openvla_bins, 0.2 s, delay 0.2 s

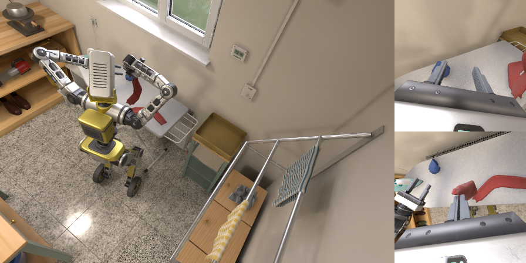R -430 -375 1434, -16 18 97, 80 60 3, 3. L -594 -472 1624, 72 2 69, 33 87 -37, 60. Base. Camera 2195, 18 -57 -80

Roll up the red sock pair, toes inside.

128 128 128 128 128 128 0 128 128 128 128 128 128 139 128 128 128
